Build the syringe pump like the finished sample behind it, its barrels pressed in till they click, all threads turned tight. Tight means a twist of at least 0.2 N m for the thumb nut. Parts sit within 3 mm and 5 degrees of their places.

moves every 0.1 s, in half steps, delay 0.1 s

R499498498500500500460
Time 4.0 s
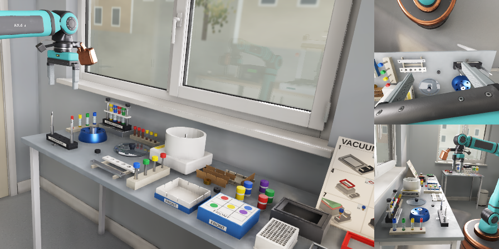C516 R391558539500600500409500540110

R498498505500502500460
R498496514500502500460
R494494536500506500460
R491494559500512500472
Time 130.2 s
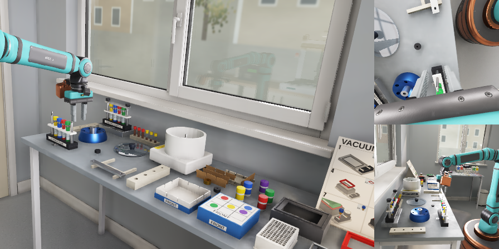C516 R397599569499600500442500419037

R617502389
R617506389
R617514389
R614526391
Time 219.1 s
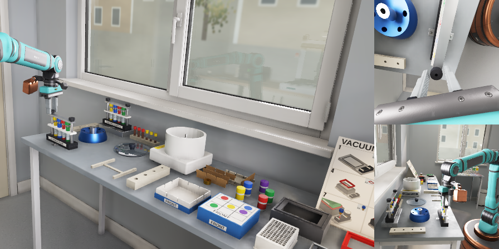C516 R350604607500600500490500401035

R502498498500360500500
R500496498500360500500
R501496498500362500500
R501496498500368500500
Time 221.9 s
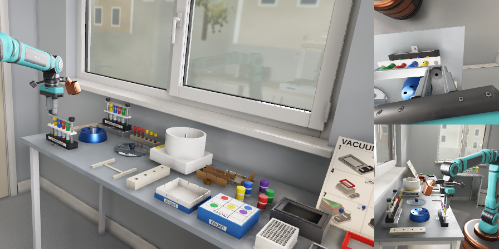C516 R350604608500600500417500555025

R502498496500640500500
R501498498500500500500
hold
hold
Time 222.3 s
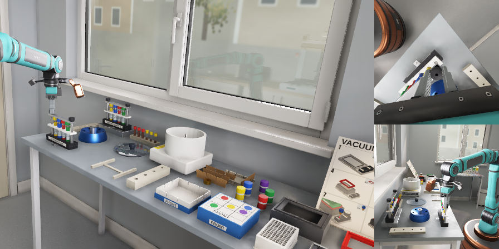C516 R350604608500600501457499590025

hold
hold
R501498498500502500500
R501498496500522500500
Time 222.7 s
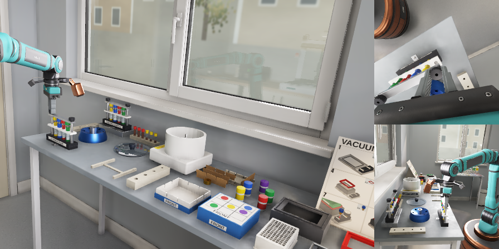C516 R350604608500600500437500578025

R501498496500546500500
R501498496500554500500
R502498497500550500500
R502498496500536500500
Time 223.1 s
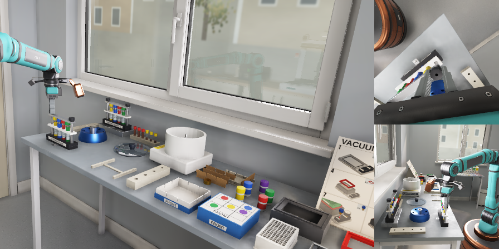C516 R349604608500600500456499590025

R502498496500522500500
R501498496500512500500
hold
hold
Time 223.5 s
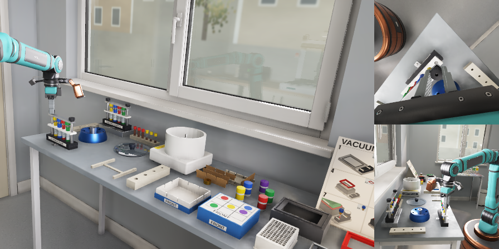C516 R349604608500600501467499594025

hold
R501498496500502500516
hold
R501496498
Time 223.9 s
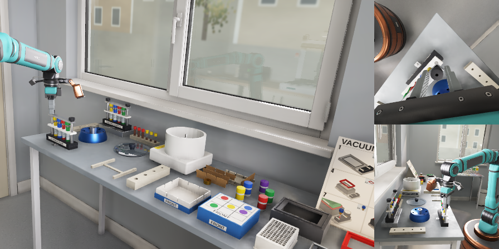C516 R350604607500600500468499595041

hold
R501494498502502501510
R501488498
R501476496
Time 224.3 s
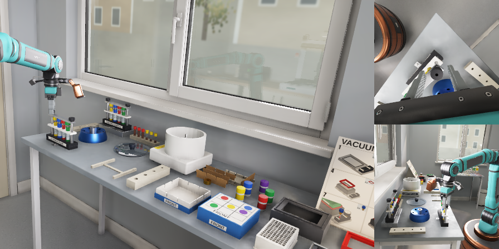C516 R349604608500600501469499595051

R501452498500500500500
R501430498
R501408498
R501396496
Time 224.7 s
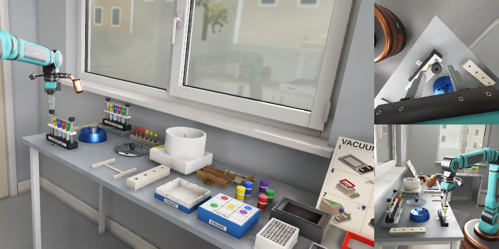C516 R349596608500600501469499595051

R501400496
R501414496
R501436496
R501456498
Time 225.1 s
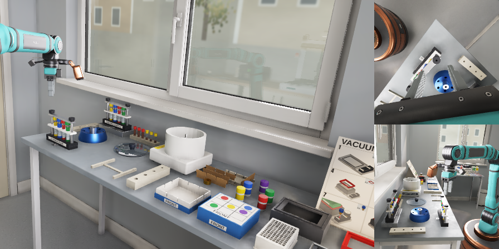C516 R349580607500600501469499595051

R501476498
hold
hold
hold
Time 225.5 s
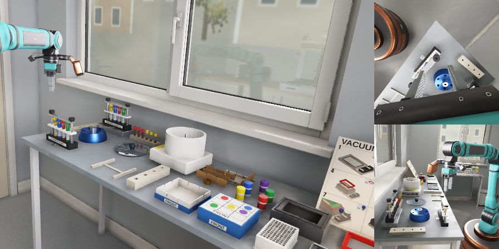C516 R349576608500600501469499595051

hold
hold
hold
hold
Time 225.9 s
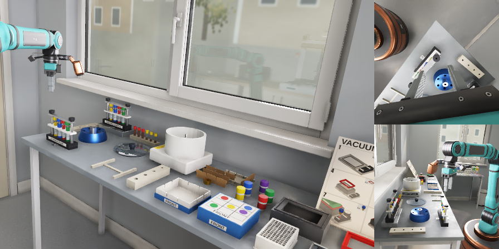C516 R349576608500600501469499595051

hold
hold
hold
hold
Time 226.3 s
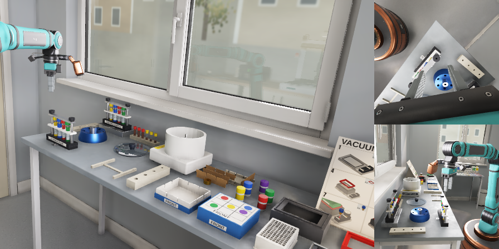C516 R349576608500600501469499595051

done
